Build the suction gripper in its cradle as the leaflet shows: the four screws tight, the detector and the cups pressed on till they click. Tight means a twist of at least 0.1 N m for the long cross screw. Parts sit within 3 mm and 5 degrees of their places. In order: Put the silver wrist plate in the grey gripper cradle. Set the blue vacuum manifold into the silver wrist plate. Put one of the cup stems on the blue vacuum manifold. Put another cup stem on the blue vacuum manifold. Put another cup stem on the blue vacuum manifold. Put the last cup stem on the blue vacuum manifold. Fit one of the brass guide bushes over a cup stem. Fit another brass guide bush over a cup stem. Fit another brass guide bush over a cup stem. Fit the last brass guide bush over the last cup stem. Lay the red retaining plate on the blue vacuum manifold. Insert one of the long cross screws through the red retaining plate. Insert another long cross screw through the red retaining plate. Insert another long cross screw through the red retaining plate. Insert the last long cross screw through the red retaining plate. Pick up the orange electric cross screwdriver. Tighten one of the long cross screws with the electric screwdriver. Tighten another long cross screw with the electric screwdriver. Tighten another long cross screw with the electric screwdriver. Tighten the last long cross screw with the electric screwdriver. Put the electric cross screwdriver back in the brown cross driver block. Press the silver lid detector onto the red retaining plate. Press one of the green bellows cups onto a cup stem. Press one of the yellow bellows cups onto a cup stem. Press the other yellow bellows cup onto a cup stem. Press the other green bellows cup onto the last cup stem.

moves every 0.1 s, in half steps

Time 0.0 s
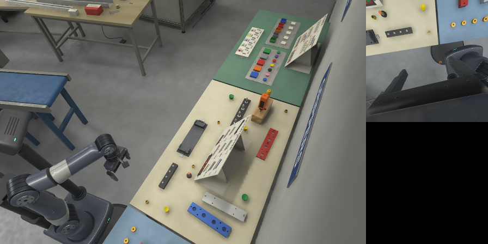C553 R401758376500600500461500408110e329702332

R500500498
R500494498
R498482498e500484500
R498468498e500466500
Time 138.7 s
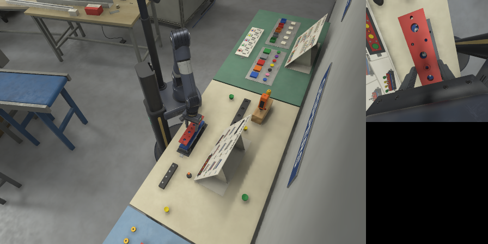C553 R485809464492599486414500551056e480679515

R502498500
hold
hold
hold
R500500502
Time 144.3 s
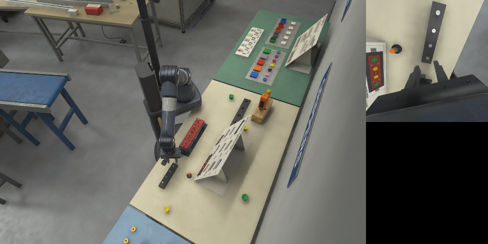C553 R454817411500600500400500502037e465703475

R493530491
R500522498
R502512502
R502506502
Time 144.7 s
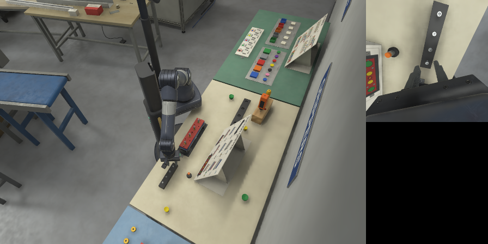C553 R454821410500600500400500502037e464707472

hold
R502500502500498500500
hold
R500498502500500500500
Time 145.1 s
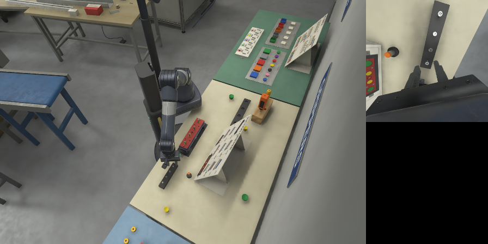C553 R454822410500600500400500501037e464707472

R500502502
R500510502
R500520504500500500488
R500526504
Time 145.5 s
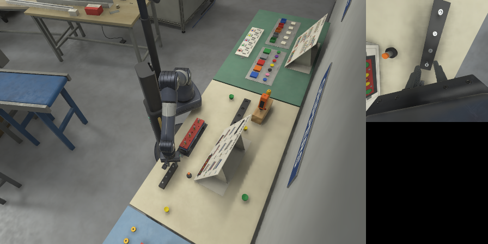C553 R453825410500600500400500501030e464708471

R502526502
R502518502
R502508502
R500502502
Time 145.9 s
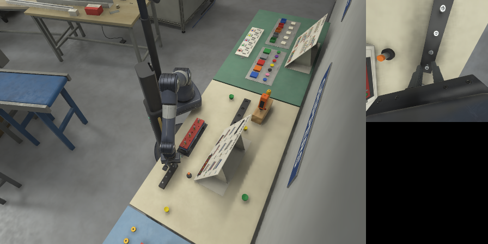C553 R454828410500600500400500501025e463710469

hold
hold
R502498502500500500475
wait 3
R500500502
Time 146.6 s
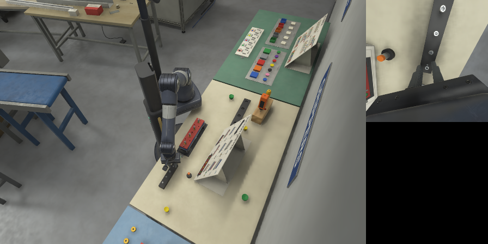C553 R454828410500600500400500501021e463710469

hold
hold
hold
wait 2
R500490502
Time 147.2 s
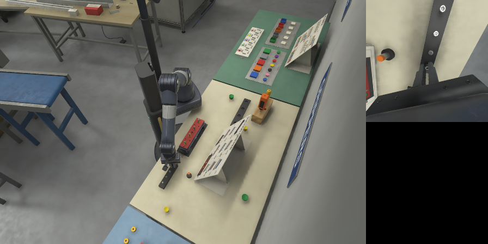C553 R453828410500600500400500501010e463711469

R500480502
R502470502
R502464504
R508454513500496500500
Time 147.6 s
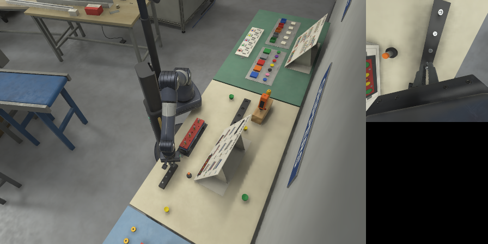C553 R453824410500600500400500501010e464707472

R517444524500492500500
R531436545500488500500
R544436565500484500500
R551442577500482500500
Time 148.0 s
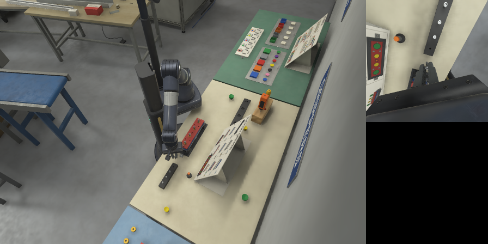C553 R459810419500600499400500492010e467696482

R555448580500482500500
R558456584502482500500
R558462584502482500500
R558466588502482500500
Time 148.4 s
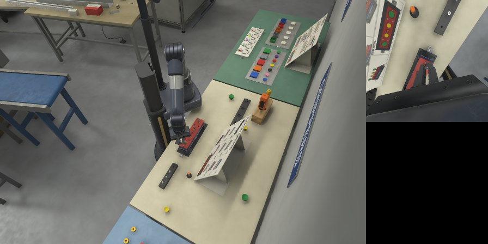C553 R471801437500600499402500479010e473685499

R559470590500482500500
R560478588500482500500
R563486590502482498500
R561498590502482498500
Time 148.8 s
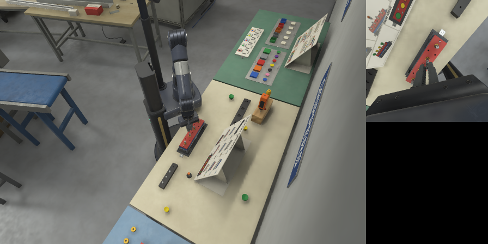C553 R484796456500600499406500466010e477679516

R558508586502484500500
R555526578500484500500
R546542565500484498500
R529552543502488498500
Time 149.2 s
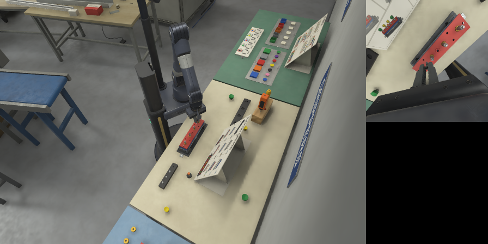C553 R495801473500600499411500454010e479677524

R517550522502492500500
R509542507
R502530502
R500518500
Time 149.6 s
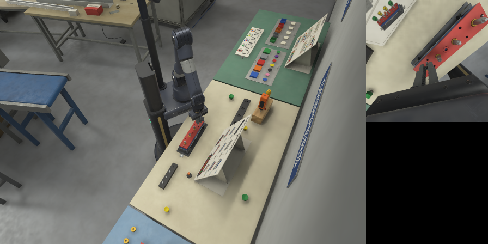C553 R497810476500600500413500451010e483679516

R500510500
hold
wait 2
R500500500
R498502500498500498500
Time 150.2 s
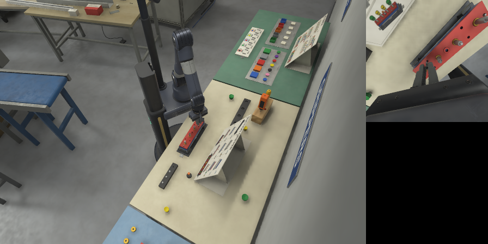C553 R497812476500600500413500451010e484680515

R498506500
R500508500
R500510500
R500510500
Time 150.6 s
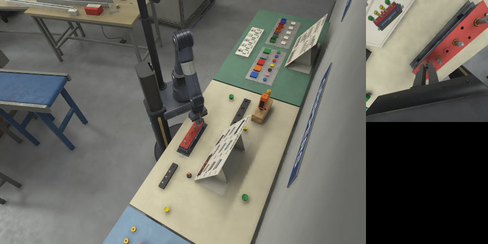C553 R497813475501600499413500451010e484680513

R500510502
R500510502
R500510500
R500510500
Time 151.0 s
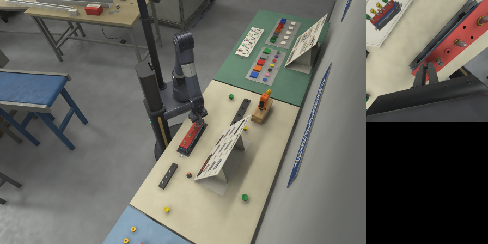C553 R497816475501600499413500451010e485681510

R500510500
R500510502
R500510502
R500510500
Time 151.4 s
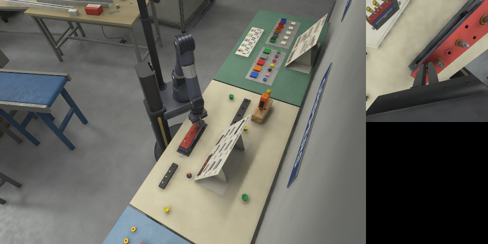C553 R497818475501600499413500451010e486682508

R502510500
R502510500
hold
hold
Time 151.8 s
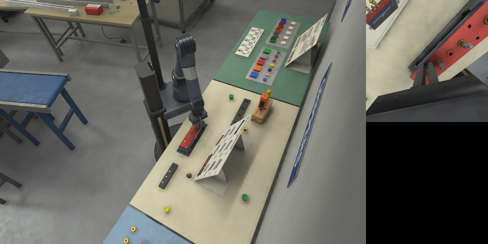C553 R497820475501600499413500451010e486683506

R500500500
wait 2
R500500500500500500515
R500500500500500500509
hold
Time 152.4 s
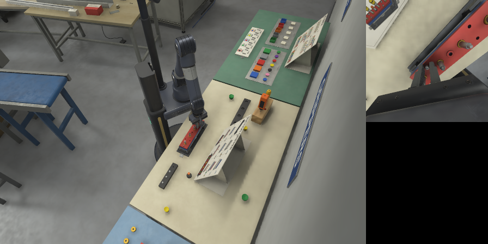C553 R497820475501600499413500451016e487683506

hold
R500492502
R500478502
R500464502
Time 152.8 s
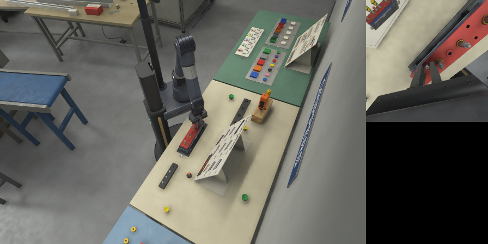C553 R497819475501600499413500451019e486682508

R500454500
R493452489500502500518
R480458470500506500500
R466466446500510500500
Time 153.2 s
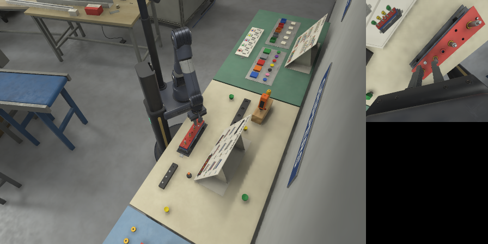C553 R495808473501600499412500453030e481679517

R451478427500514500500
R444488416500516502500
R442494412500518502500
R441498410500518500500
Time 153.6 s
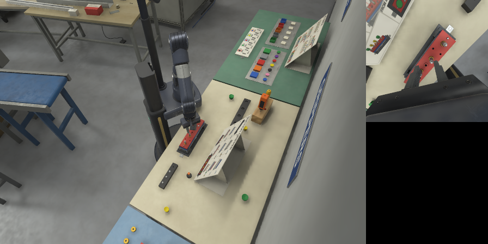C553 R484805455501600499407500464037e478681509

R442502412500518500500
R442506412500518502500
R442508412498518502500
R442510412498518502500
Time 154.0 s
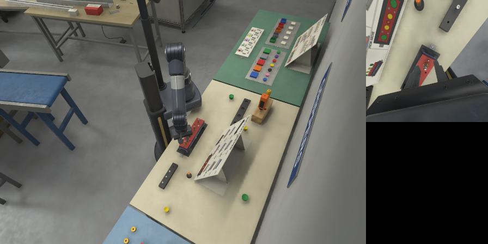C553 R471806436501600499403501477037e473687495

R444514414500518500500
R444518414500518500500
R444520416498518500500
R447524420498516502500
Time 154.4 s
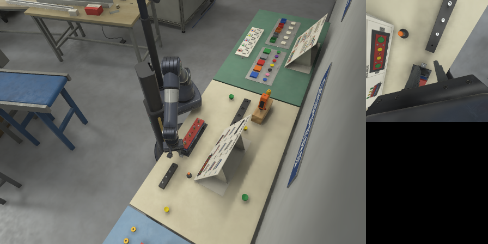C553 R458809417501600500401501490037e467697481

R451530427500514502500
R461534438500514500500
R471536455498510500500
R483532476498506500500
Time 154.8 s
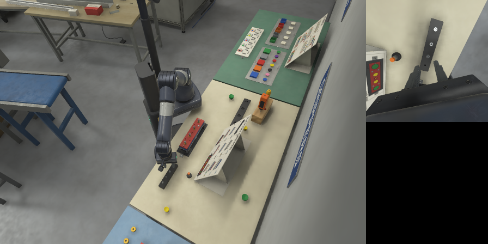C553 R449816403501600500400501499037e462709471

R495528489
R500520498498502500500
R502512502
hold
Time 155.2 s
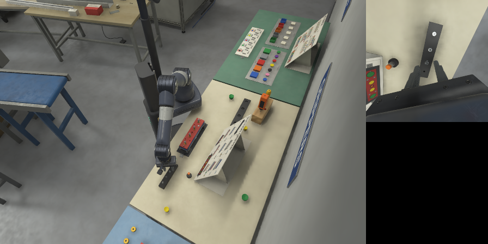C553 R448821401501600499400501501037e461712468

hold
hold
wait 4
R502508504500500502500
R502518504500500502488
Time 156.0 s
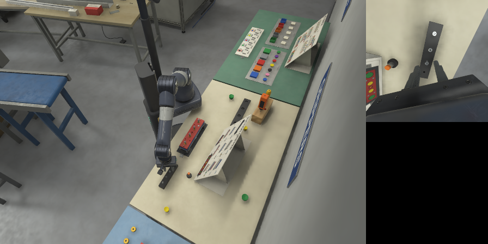C553 R449823402500600499400500501037e461713468

R502528504
R500528502
R500522502
R500512502
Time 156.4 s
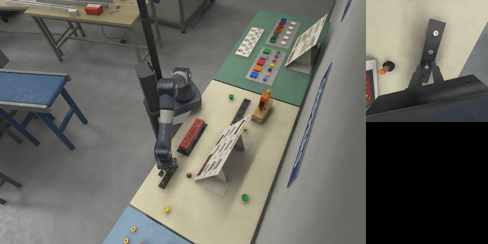C553 R448828402500600500400500501025e461716466

R502504502
hold
R502498502500500500475
hold
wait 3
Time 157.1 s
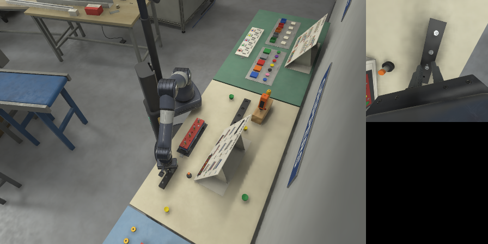C553 R449828402500600500400500501024e461716465

hold
hold
hold
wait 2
R500490502
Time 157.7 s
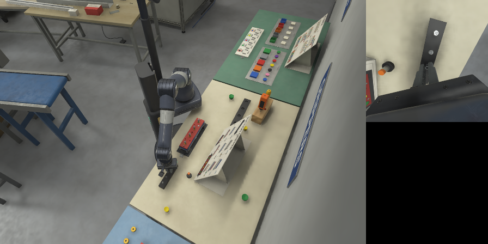C553 R449828402500600500400500501010e461716465

R500480502
R502470502
R502464504
R507454509500496500500
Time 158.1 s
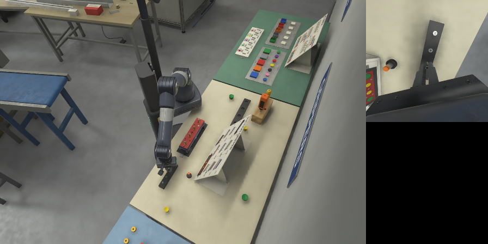C553 R449824402500600500400500501010e461713468

R512446519500490500500
R524436535500486500500
R536430552500482500500
R546432565500478500500
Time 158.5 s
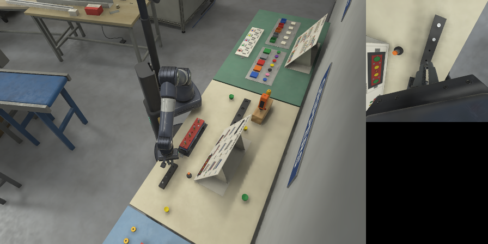C553 R452812407500600499400500493010e465702477

R550440571502478500500
R553450575502480500500
R553458578502480500500
R555466580500478500500
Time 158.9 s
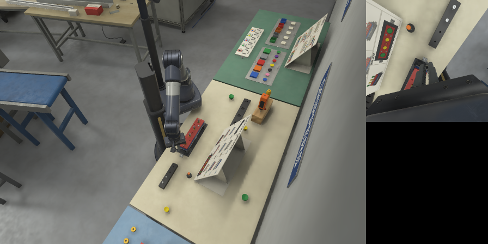C553 R464799424500600499403500476010e470690492

R558474582500478500500
R558490584502478500500
R558508582502480500500
R546530567500482500500
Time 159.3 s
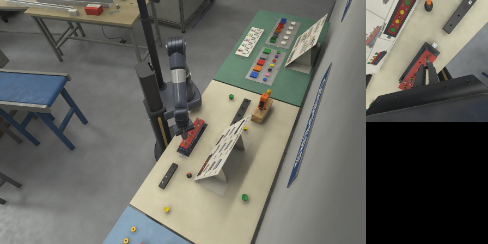C553 R476797442500600499408499460010e475683505

R534546550500484498500
R520552530502488498500
R510548515502490500500
R504536504
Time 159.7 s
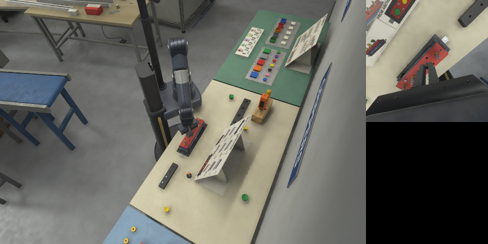C553 R481807449500600500413500451010e477684502

R502526502
R500516500
R500506500
R500502500
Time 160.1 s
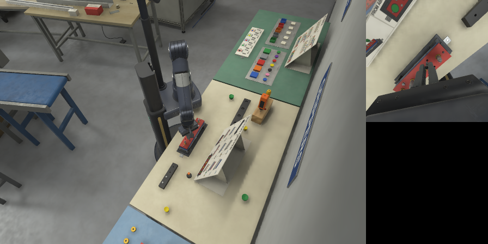C553 R481811449500600500413500451010e478685499

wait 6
R500500500
hold
hold
hold
R500500502498500498500
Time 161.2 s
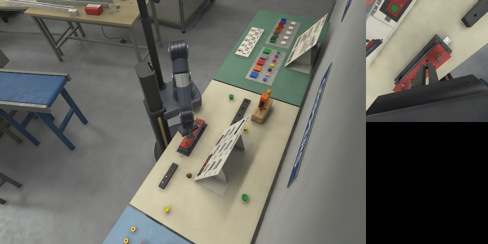C553 R481811449500600500413500451010e478685499

R502502502496500498500
R502504500496500498500
R502508500
R500510502
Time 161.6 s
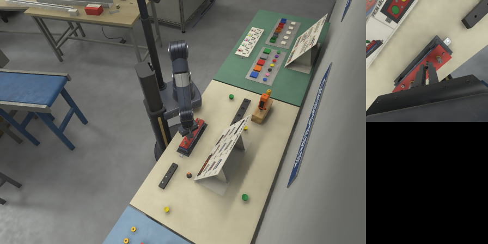C553 R481812449501600498413500451010e477685499

R500510502
R500510502
R500510502
R500510500
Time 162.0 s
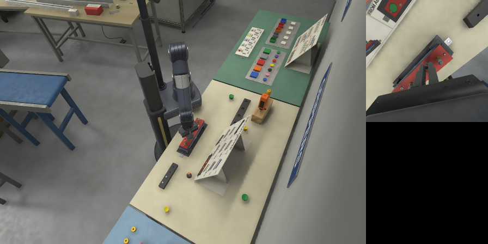C553 R481815449501600498413500451010e478686497

R500510500
R502510502
R502510502
R500510500
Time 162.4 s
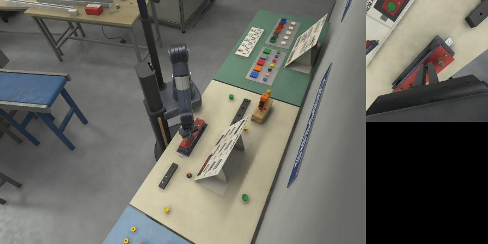C553 R481817449501600498413500451010e478688495

R500508500
R500508502
R500510502
R500508502
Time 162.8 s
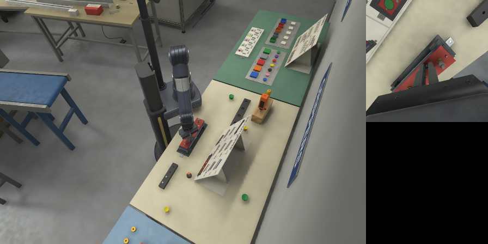C553 R481819449501600498413500451010e478689493

hold
hold
hold
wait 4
R502500502500500500515
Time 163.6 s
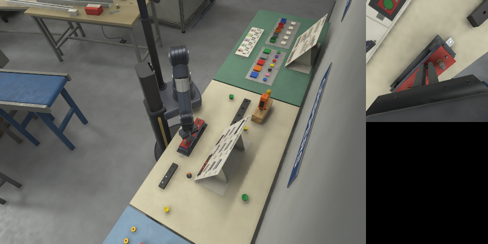C553 R481820449501600498413500451010e478689493

R502500502500500500509
hold
R500498500
R500496500
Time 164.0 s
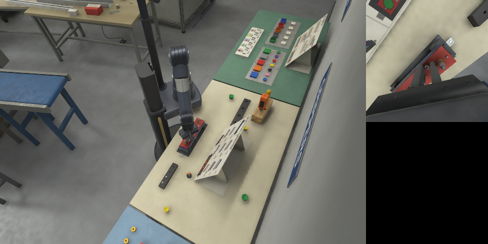C553 R481820449501600498413500451019e478689493

R500484500
R500472500
R500458502
R498452498500500500518
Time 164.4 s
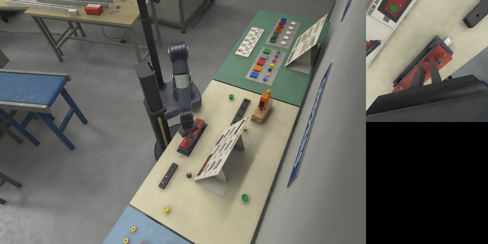C553 R481813449501600498413500451019e477686498

R488452481500504500500
R473458459500510500500
R457470437500516500500
R447484420502518500500
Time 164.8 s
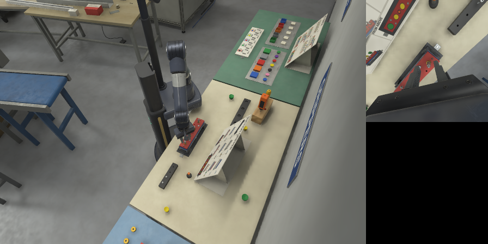C553 R474805438501600497409500458037e475685499

R442494412502520502500
R442498412500520502500
R440502412500520500500
R440506414500520500500
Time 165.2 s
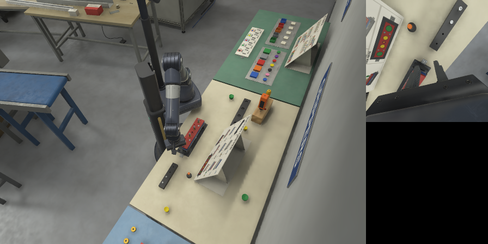C553 R463805421501600499404501471037e469693487

R442512412500520502500
R444514412498520502500
R442518414498522500500
R444522418500520500500
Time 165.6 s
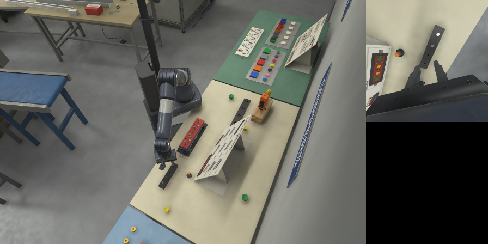C553 R450807402501600499401500486037e463705474

R447530422500518500500
R454534431498518502500
R466536450498514502500
R480536466498510500500
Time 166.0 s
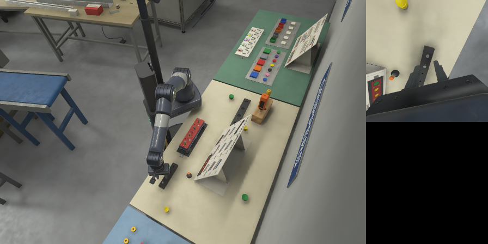C553 R439816386500600500400500499037e457722462

R490532483
R495526494
R500516500
R500508500
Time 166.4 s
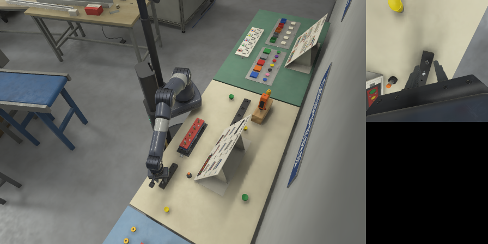C553 R438821384500600499400500501037e456727460

hold
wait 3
R502498504
hold
hold
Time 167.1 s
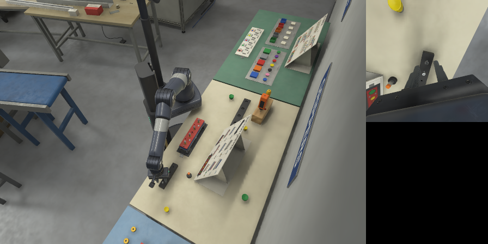C553 R438821384500600499400500501037e456727460

hold
R502508502502502500500
R502518502502502500488
R500526502
R500526502
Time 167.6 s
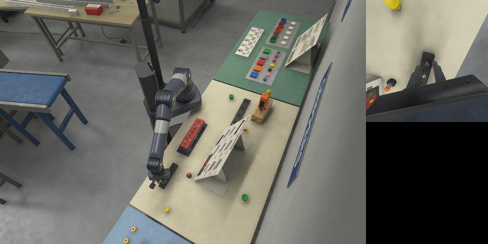C553 R438825384500600500400500502026e456730459

R500522502
R502512502
hold
hold
